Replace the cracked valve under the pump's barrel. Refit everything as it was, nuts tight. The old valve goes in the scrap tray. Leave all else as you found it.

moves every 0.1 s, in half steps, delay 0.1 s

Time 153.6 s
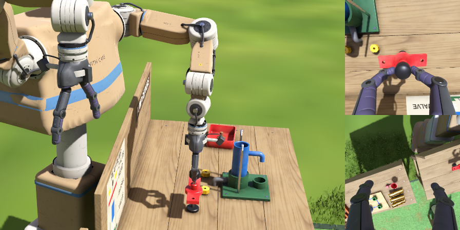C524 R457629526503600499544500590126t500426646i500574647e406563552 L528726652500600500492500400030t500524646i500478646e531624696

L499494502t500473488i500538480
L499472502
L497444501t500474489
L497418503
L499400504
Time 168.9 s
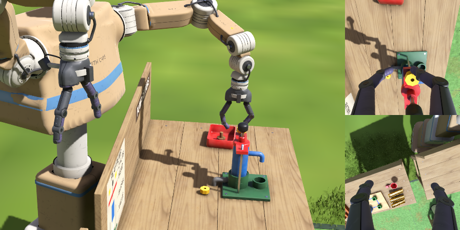C524 R457629527503600499544500590126t500426646i500574647e406563552 L567710712500600501600501493039t500527645i500471646e532616746

L468496443t500501501
L451498466
L445498494t500488499
L456498526t500486498
L473500549t500484498
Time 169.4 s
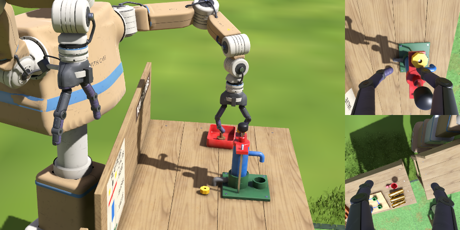C524 R457629526503600499544499590126t500426646i500574647e405563552 L560709702501600499600499491049t500537647i500471646e533616743

L502500561t500490498
L524500550
L538500525t500503500
L538498502t500505501
L528496478t500506501
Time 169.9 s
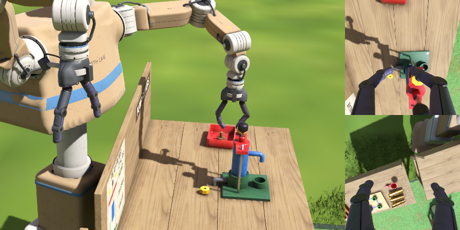C524 R457629527503600499544500590126t500426646i500574647e406563552 L564710713500600500600500492036t500524645i500471646e531616749

L512496462t500506501
L491496450t500506501
L470496444
L452496464t500494500
L445496492t500488499e496494516
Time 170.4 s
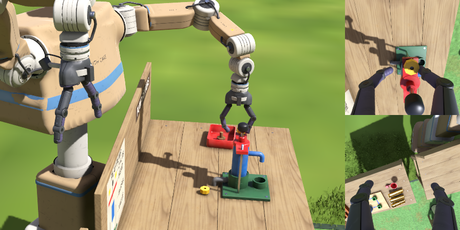C524 R458629526503600499544500590126t500426646i500574647e406563552 L565710703501600500600499492053t500541647i500471646e534617742

L454498525t500485499
L471498549t500483498
L500500562
L524500550t500498499
L538500525t500503500
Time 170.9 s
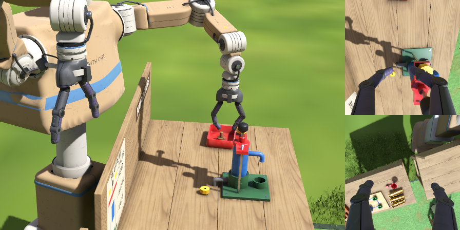C524 R456629527503600499544500590126t500426646i500574647e405563552 L559710710500600500600500492037t500525645i500471646e531616749

L540498501t500505501
L528496477
L514496465t500504501
L504496467t500504501
L496496477t500499500
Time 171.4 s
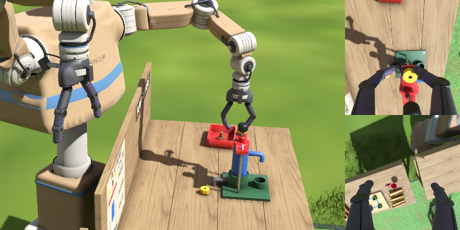C524 R457629527503600499544500590126t500426646i500574647e406563552 L568710709500600500600500493046t500534647i500471646e533616744

Lt500496499
Lt500494499
Lt500493499
L489498496t500491498
L479498481t500490498
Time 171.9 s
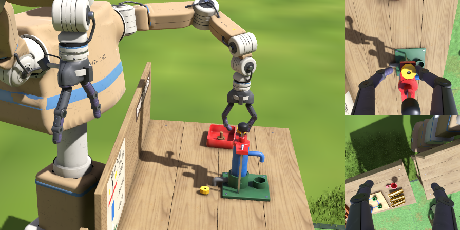C524 R457629527503600499544500590126t500426646i500574647e405563552 L568710708500600500600500492047t500535647i500471646e533616742

L465500467t500489498
L451500473t500487498
L442500495t500483497
L453500527t500482497
L473500549t500485497
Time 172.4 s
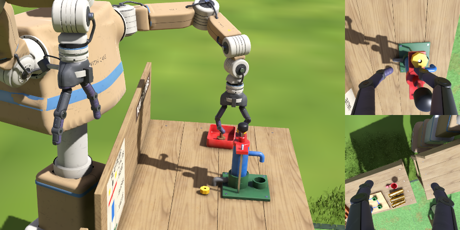C524 R457629526503600499544499590126t500426646i500574647e405563552 L560710702500600500600500491040t500528645i500471646e533617743

L502500550t500496499
L524500543t500506501
L538498523t500509502
L538496502t500508502
L528496478t500505501
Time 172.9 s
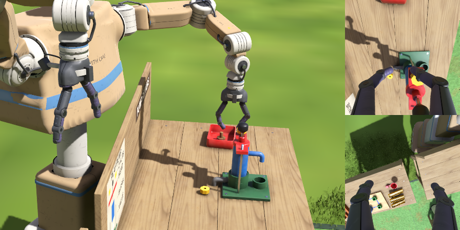C524 R457629527503600499544500590126t500426646i500574647e406563552 L564711712500600500600500492038t500525645i500471646e531617749

L512496462t500505501
L491496450t500505501
L470496445e507494477
L452496464t500493500
L445496492t500488499
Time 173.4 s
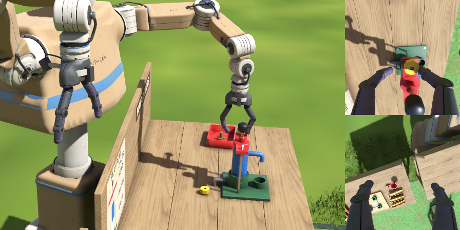C524 R458629526503600499544500590126t500426646i500574647e406563552 L565711703501600500600499492053t500541647i500471646e534617742

L454496525t500485499
L471498549t500483498
L500500562t500489498
L525500548t500497499
L538500523t500503500
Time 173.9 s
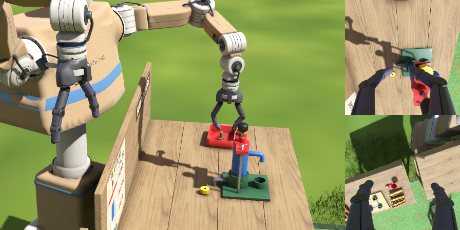C524 R456629527503600499544500590126t500426646i500574647e405563552 L559710710500600500600500492036t500524645i500471646e531617749

L540498501t500506501
L528496478
L512496462t500506501
L491496450t500505501
L470498445t500501500
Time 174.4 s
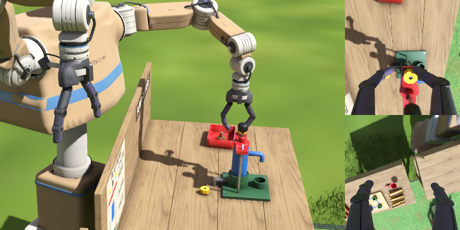C524 R457629527503600499544500590126t500426646i500574647e406563552 L567711709500600500600500493047t500534647i500471646e533617744

L452500464t500493499
L445498487t500488499
L460498498t500485498
L489498496t500485498
L528500489
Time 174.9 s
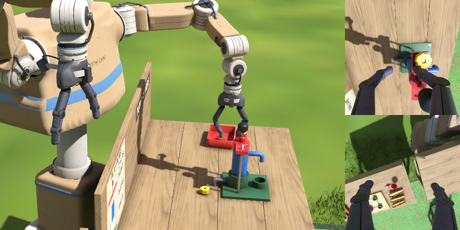C524 R456629526503600499544500590126t500426646i500574647e405563552 L559711702500600500600500492041t500529646i500471646e533617743

L554500493t500500501
L556498517t500504501
L543496540t500505501
L521496536
L504496517t500501500
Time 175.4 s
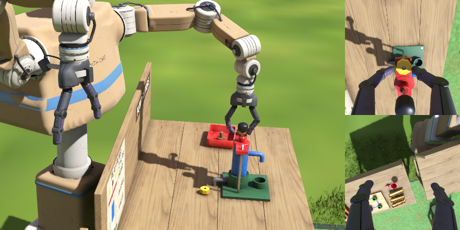C524 R457629526503600499544500590126t500426646i500574647e406563552 L571711705499600500600501492041t500529646i500471646e534618738

hold
hold
hold
hold
L487468501e498478506
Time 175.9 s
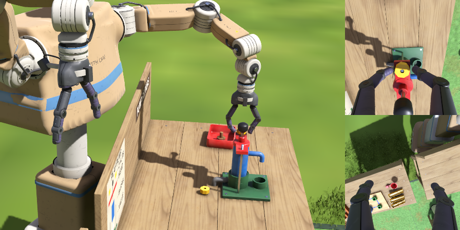C524 R457629526503600499544500590126t500426646i500574647e406563552 L571711706500600500600500492042t500530646i500471646e534618739

L473444498
L438454494500502500500
L407490486
L400522477500502500500
L412546466
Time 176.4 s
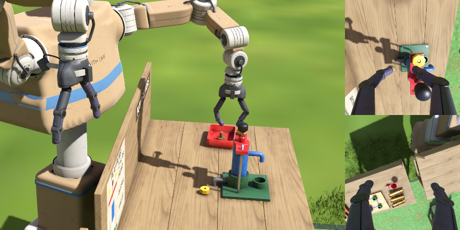C524 R457629526503600499544500590126t500426646i500574647e405563552 L558704704501600500600499491042t500530646i500471646e532613746

L437568457499502502500
L458584448
L471590446499502502500e515548433
L474594445e511554427
L476592446498502499500
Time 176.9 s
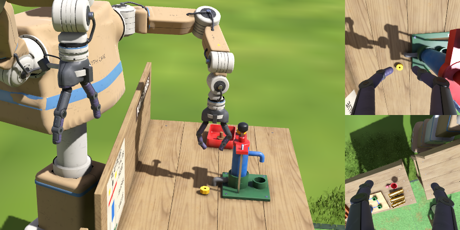C524 R457629526503600499544500590126t500426646i500574647e406563552 L545725692499600500599501489042t500530646i500471646e535624737

L477590448499502497500
L477582453499502497500
L481570461
L488542476
L495514492
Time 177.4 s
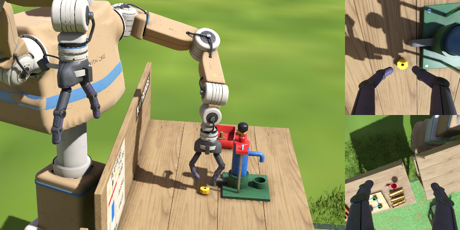C524 R457629526503600499544500590126t500426646i500574647e405563552 L540746679500600500599500488042t500530646i500471646e534639721

hold
hold
hold
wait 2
L501496503
hold
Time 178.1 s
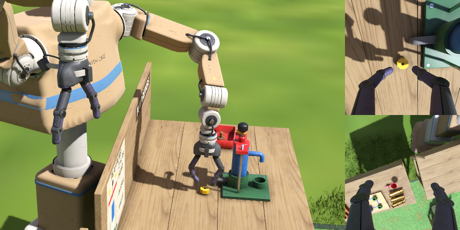C524 R457629526503600499544500590126t500426646i500574647e405563552 L540747679500600500599500488042t500530646i500471646e533641719

hold
hold
L497522501
L497546501
L497550501
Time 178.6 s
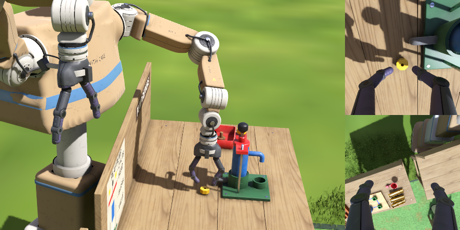C524 R457629526503600499544500590126t500426646i500574647e405563552 L540750679500600500599500488042t500530646i500471646e533641719

L499536502t500495500i500505500
L499520502
Lt500495500
Lt500495500i500505500
Lt500495499i500506499
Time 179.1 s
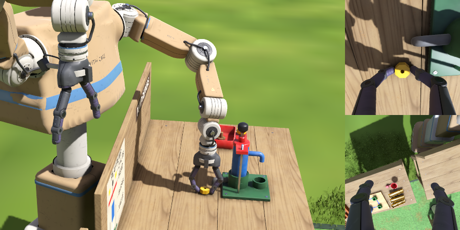C524 R457629526503600499544500590126t500426646i500574647e405563552 L540757679500600500599500488032t500524646i500476646e531647716

Lt500484495i500522492
Lt500495498i500506498
Lt500488496i500517494
Lt500482493i500526489
L499492504t500483493i500524490
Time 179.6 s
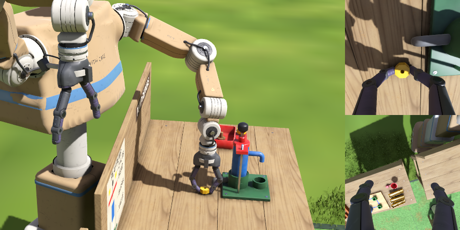C524 R457629526503600499544500590126t500426646i500574647e405563552 L540757679500600500599500488025t500521646i500479646e531647716

L499468502500498500500t500484494i500523491
L502436501500494500500t500486495i500520492
L508408501500488500500t500487496i500519493
L513392501499484502500t500488496i500518494
L515382499499480502500e518426520
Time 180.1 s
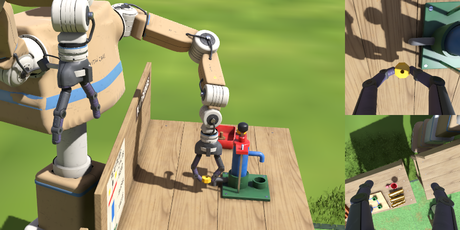C524 R457629526503600499544500590126t500426646i500574647e405563552 L541743679501600500600499494025t500521646i500479646e533641720

L515382499501480503500t500489496i500517494
L515384501502480501500i500516495
L520382499502478501500t500490497i500515495
L530392499501478503500i500514496e501426498
L546406498501476503500t500491497e498422489
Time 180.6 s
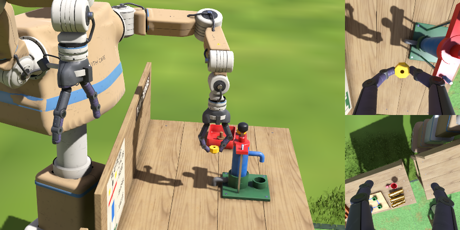C524 R457629526503600499544500590126t500426646i500574647e406564552 L546714678501600500599499512025t500521646i500479646e536623726

L566438495500476500500i500513496e496444471
L579474494500480500500t500492497e497480456
L586494494500484500500i500512496
L577502495500486500500t500493498
L546502498
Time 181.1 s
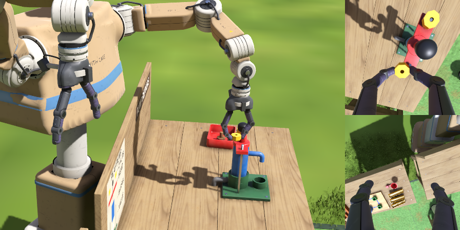C524 R457629526503600499544500590126t500426646i500574647e406563552 L565704677499600500596501529026t500521646i500479646e536612719

Lt500492498
hold
hold
hold
L497498501501498498500t500493498i500510497
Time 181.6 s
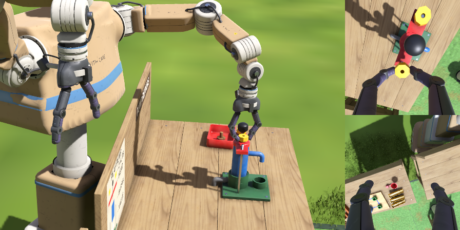C524 R457629526503600499544500590126t500426646i500574647e405563552 L569704676500600500595500532026t500521646i500479646e535613714

L497506501t500494498i500509498
L497516503i500508498
L497524503
L499526504t500495498
L497520503500524500500i500507498
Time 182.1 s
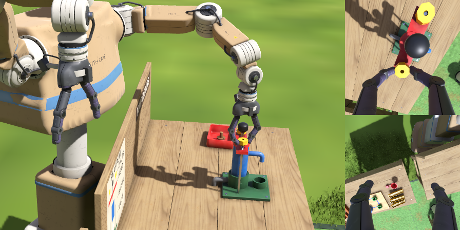C524 R457629526503600499544500590126t500426646i500574647e405563552 L569708676500600500595500532026t500521646i500478647e535615714

L497510503500568500500
L497500501498578499500t500494498i500509497
L497498503498546499500t500492498i500512496
L499498504t500491497i500515495
Lt500490497i500515495
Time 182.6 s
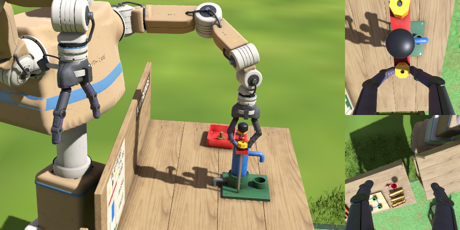C524 R457629526503600499544500590126t500426646i500574647e405563552 L569710676500600500600500492026t500521646i500479646e535615713

hold
L499498504500500500500t500495499i500508498
Lt500501500i500501500
Lt500503500i500498500
Lt500504500i500496500
L482498495t500507500i500493500
L453496484i500493500
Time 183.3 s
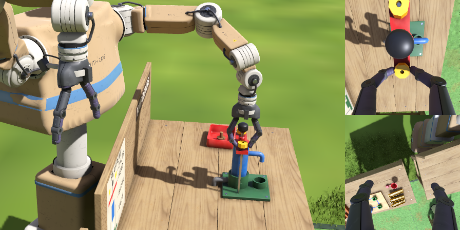C524 R457629526503600499544500590126t500426646i500574647e406563552 L569710676500600500600500492032t500524646i500476646e535615713

L436494482i500496500
L435496490
L446498512t500490499
L463498540t500487498e501492530
L491498558t500490498
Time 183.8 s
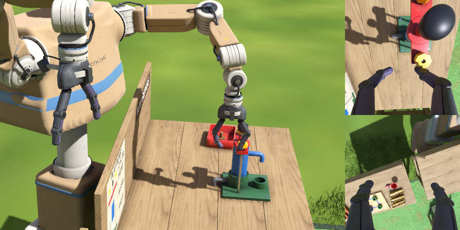C524 R457629525503600499544499590126t500426646i500574647e405563552 L556710673501600499600499490044t500531646i500471646e536614717

L517500556t500496499
L535500537t500501500
L542498514t500504501
L533498491
L522496470t500505501
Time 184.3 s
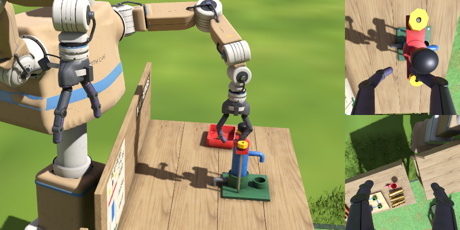C524 R457629527503600499544500590126t500426646i500574647e406563552 L563710683500600500600500492039t500526645i500471646e536613723

L502496456t500505501
L480496445t500504501
L459498456t500497500
L446498479t500491499
L448498508t500486499
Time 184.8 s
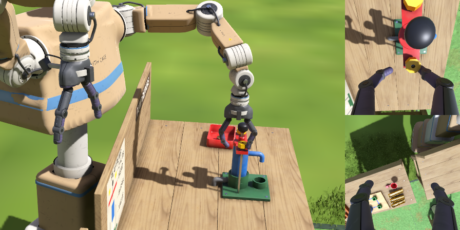C524 R457629526503600499544500590126t500426646i500574647e406563552 L562710673501600499600499492055t500542647i500471646e536614715

L462498539t500483498
L486500559t500485498
L515500557t500494499
L533500538t500499500
L542498514t500504501
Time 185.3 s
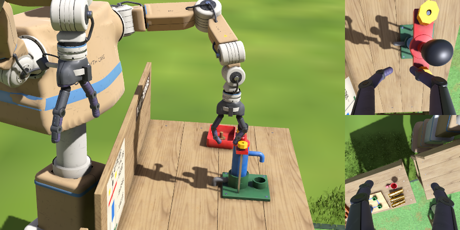C524 R457629527503600499544500590126t500426646i500574647e405563552 L558710682500600499600500492036t500524645i500471646e536614724

L534498489t500506501
L520496469t500507501
L501496458t500506501
L480496447t500504500
L459498456
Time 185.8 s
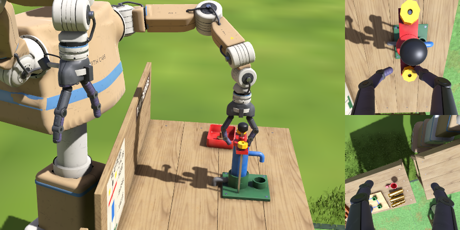C524 R457629527503600499544500590126t500426646i500574647e406563552 L565710678500600500600500493050t500537647i500471646e536615718

L445498477t500491499
L448496506t500486499
L460498536t500482498e501490530
L486498559t500482497e501492537
L513498561
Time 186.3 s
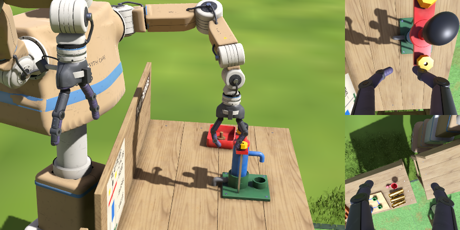C524 R456629525503600499544499590126t500426646i500574647e405563552 L556710676501600500600499490040t500527645i500471646e536614719

L533500538t500499500
L542500514t500505501
L534498489t500506502
L520496469t500507502
L507496464t500506501
